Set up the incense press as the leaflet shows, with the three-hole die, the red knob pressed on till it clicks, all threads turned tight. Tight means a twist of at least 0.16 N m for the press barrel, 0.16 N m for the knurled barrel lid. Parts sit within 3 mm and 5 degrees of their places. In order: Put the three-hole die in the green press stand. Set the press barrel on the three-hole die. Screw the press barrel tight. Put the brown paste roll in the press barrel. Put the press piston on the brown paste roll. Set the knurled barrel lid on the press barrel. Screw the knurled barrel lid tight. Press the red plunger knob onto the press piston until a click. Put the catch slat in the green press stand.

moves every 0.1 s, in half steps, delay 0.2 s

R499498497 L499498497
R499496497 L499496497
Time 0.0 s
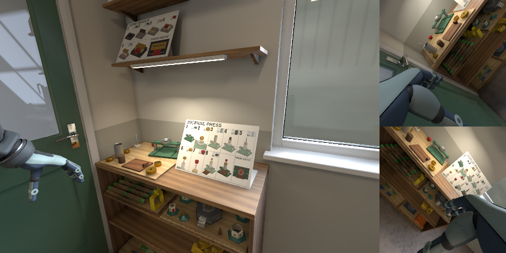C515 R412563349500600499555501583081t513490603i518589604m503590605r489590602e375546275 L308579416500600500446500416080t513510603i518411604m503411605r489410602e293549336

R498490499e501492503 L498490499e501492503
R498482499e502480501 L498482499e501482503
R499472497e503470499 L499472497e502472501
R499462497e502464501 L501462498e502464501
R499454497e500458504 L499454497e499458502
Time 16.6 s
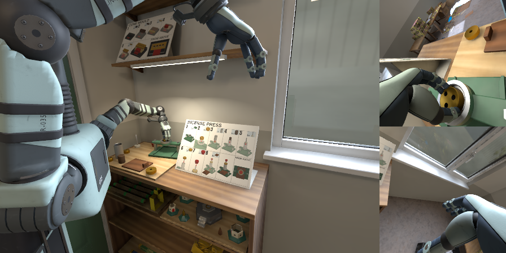C515 R524498344499600500597501523081t513490603i518589604m503590605r489590602e446481315 L455595530500600500446500584035t513487604i521439605m506438605r492464547e408533495

hold
Lt502487498i498507498m500506499r500499500
L497498497501500498500t501495500i499503500m500502500r500499500
Lt500501500i501500500m500499500r500501500
Li501499500r500501500
L499496497i500499500
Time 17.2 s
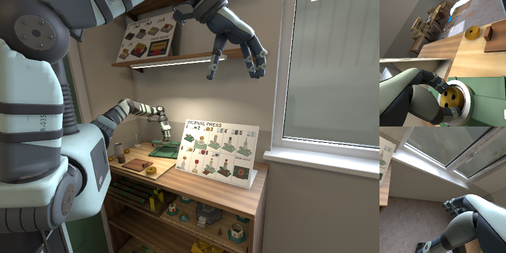C515 R524498344499600500597501523081t513490603i518589604m503590605r489590602e446481315 L455595530501600500446500584037t513487605i520438606m506438605r492464547e408533495

Lt500501500m500499500
Lt500502500i500497500m500497500
Lt500506500i500492500m500493500r500500502
Li500491500m500493500r500501504
Lt499503500m500495500r500502505
Lr500501505
Li499500500r500500504
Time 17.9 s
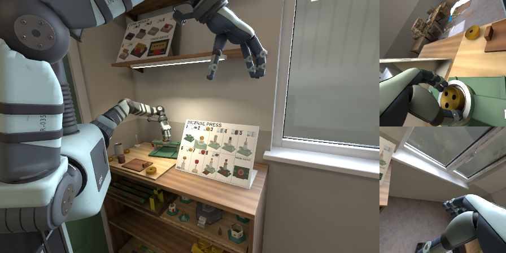C515 R524498344499600500597501523081t513490603i518589604m503590605r489590602e446481315 L455595530501600500446500584051t513494605i521429606m506430605r492465550e408533495

Lm500499500r500500503
L496498494
hold
hold
L499496497
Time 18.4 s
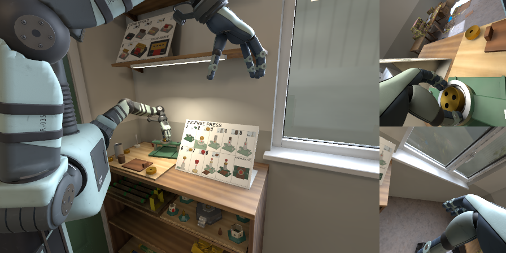C515 R524498344499600500597501523081t513490603i518589604m503590605r489590602e446481315 L455595530500600500446500584053t512494605i520428606m506428605r492466555e408532495

hold
L497490497t500504500i500496500m500496500
L497478497500498500500t500507500i500492500m500492500
L481468495502488501500t500510500i500489500m500490500
L450466492502470501500t500508500m500492500e467462490
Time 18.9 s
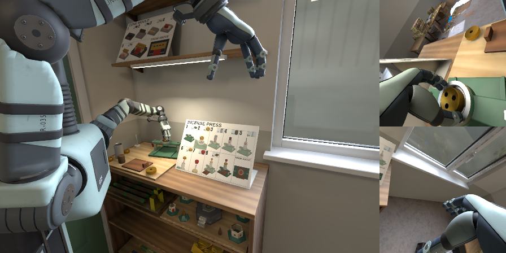C515 R524498344499600500597501523081t513490603i518589604m503590605r489590602e446481315 L455594530500600500446500584055t512495605i520427606m506427605r492466555e408532495

L430468489500454500500e464446482
L424476487498448499500
L426482487498444499500
L428488488497438501500
L427490490499434502500
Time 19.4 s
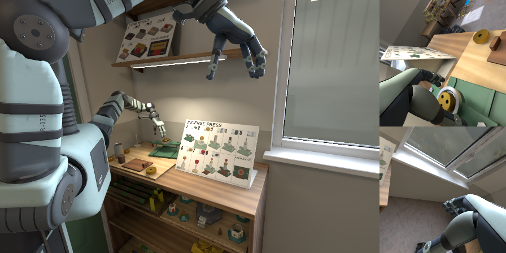C515 R523498344499600500597501523081t513490603i518589604m503590605r489590602e446481315 L441586528501600501421500561076t512505605i520416606m506417605r492466555e401515488

L426490492500432500500e507444458
L428492493500430500500
L430494493500430500500e516464468
L433494492500432500500e521470472
L434496493499432502500
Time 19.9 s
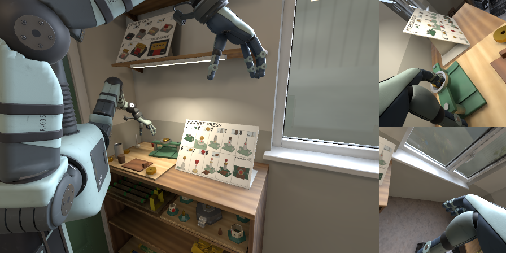C515 R524498344499600500597501523081t513490603i518589604m503590605r489590602e446481315 L424584526500600500400500509076t512505605i520416606m506416605r492466555e402502479

L435498491499432502500e524482477
L433498492500432500500e528488483
L431498491500432500500e523488485
L428500493500432500500e526496493
L424502491500432500500e530504498
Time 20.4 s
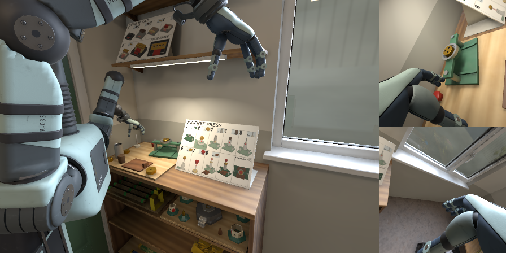C515 R524498344499600500597501523081t513490603i518589604m503590605r489590602e446480315 L404584525500600500418500443076t512505605i520416606m506416605r492466555e408496472

L422504490500434500500e522506499
L421506490499436502500
L424508491499446502500
L433510492500458500500
L453514493500474500500e494512517
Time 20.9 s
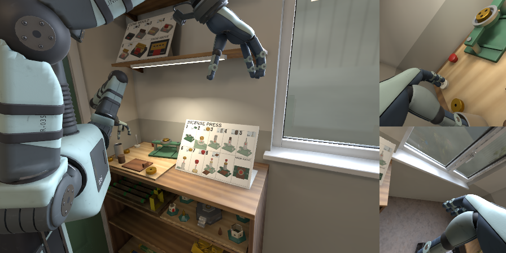C515 R524498344499600500597501523081t513490603i518589604m503590605r489590602e446481316 L384585522499600500466500406076t512505605i520416606m506416605r492466555e412497472

L472512496500486500500e504516518
hold
L497500497500498500500
hold
hold
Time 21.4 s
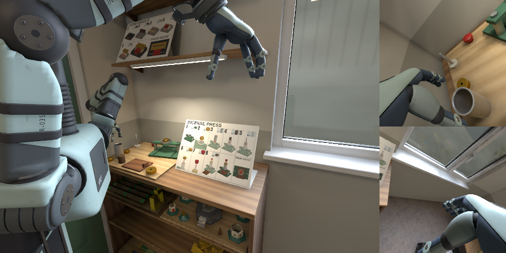C515 R524498344499600500597501523081t513490603i518589604m503590605r489590602e446481315 L375588522500600500482500402076t512505605i520416606m506416605r492466555e411499475

L501520496t500498500m500502500
L504540495t500495500i500503500m500505500
L501552496
L499552497t500496500i500503500m500505500
L499540497t500496500i500503500m500505500
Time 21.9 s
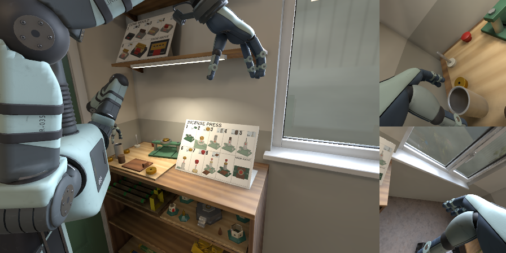C515 R524498344499600500597501523081t513490603i518589604m503590605r489590602e446481316 L376593521500600500483500402070t512502605i520418606m506420605r492466555e410502478

L500524496t500496500m500505500
L500510496t500496500i500503500m500505500
Lt500496500m500505500
Lt500496500i500502500m499500500
Lt500496500i500502500m500499500
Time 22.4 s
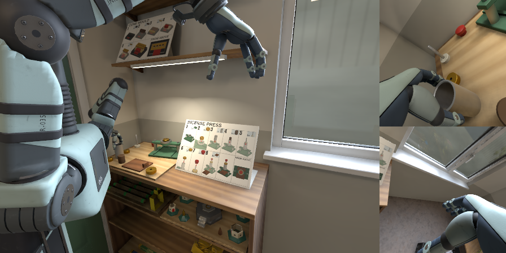C515 R524498344499600500597501523081t513490603i518589604m503590605r489590602e446481315 L376601521500600500483500402059t512496605i520423606m506426605r492466555e408505481

Lt500496500i500502500
Lt500496500i500502500
Li500502500
Lt500496500i500503500
Lt500501500
Lt500495500i500501500m500503500
Lt501481497i500507500m500510499r500499498
Lt503468492i499514499m499516497r500500497
Lt503465489i499516498m499517496
Lt503465489i499519498m499520496r500500498
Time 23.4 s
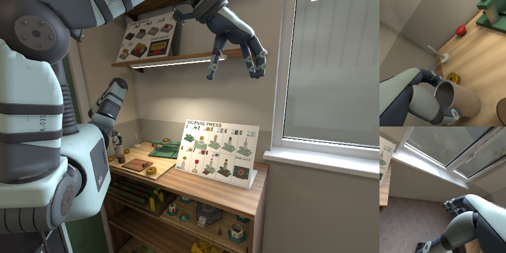C515 R524498344499600500597501523081t513490603i518589604m503590605r489590602e446481315 L376601521500600500483500402050t513489605i520427606m506427605r492466555e408505481

Lr500500498
Lr500500498
L498492499m500519495r500500498
L498480499
L509462499502494501500t502465488r500500498
L530444500500486500500
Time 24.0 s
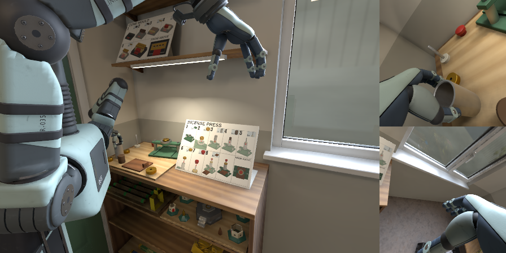C515 R524498344499600500597501523081t513490603i518589604m503590605r489590602e446481316 L376601521500600499483499402047t513488605i520428606m505428605r492466550e408504480

L555428501500474500500
L577420505500462500500r500499499
L592424506500452500500
L593432507500446500500
L595440508500442500500i497513498m501522495r500499499e625542404
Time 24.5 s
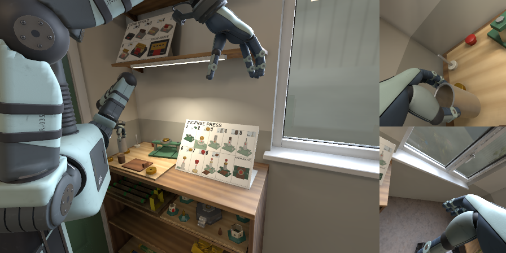C515 R524498344499600500597501523081t513490603i518589604m503590605r489590602e446481315 L389585523499600499505499400045t513486604i521431606m504427605r492466548e435499463

L595446510500440500500
L597452508500440500500
L599458509500440500500
L601464510502440501500
L605470509502440501500
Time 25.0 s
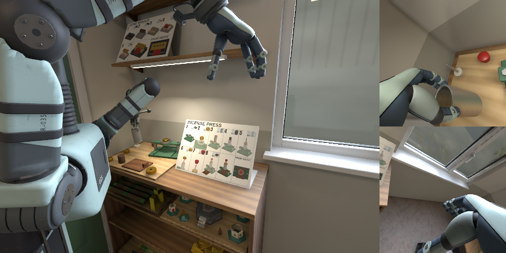C515 R524498344499600500597501523081t513490603i518589604m503590605r489590602e446480315 L415572525499600499555499416044t513486604i521432606m504426605r492464547e458509442

L607480510500444500500
L607490510500448500500
L599498509500456500500
L583506507503468499500
L556512504503480499500
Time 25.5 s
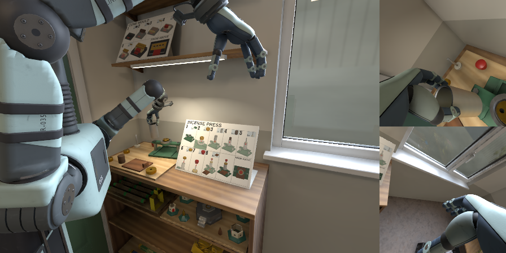C515 R524498344499600500597501523081t513490603i518589604m503590605r489590602e446480315 L444568529499600499589500454044t513486604i520432606m504426605r492464547e457509446

L530514500500490500500
L510510497498496499500
hold
L497496497
hold
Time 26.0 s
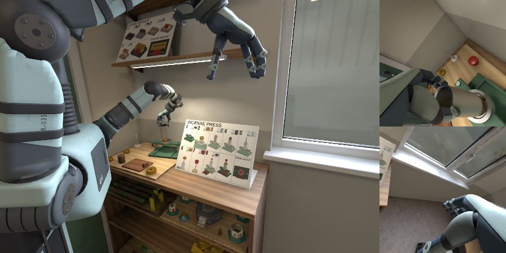C515 R524498344499600500597501523081t513490603i518589604m503590605r489590602e446480315 L455572530500600499594500466044t513486604i520432606m504426605r492464547e456510452

hold
L501494498
L500494500497500501500t501467489i497513498m502522495r499499500
L500494504494500504500
L502494507492500504500
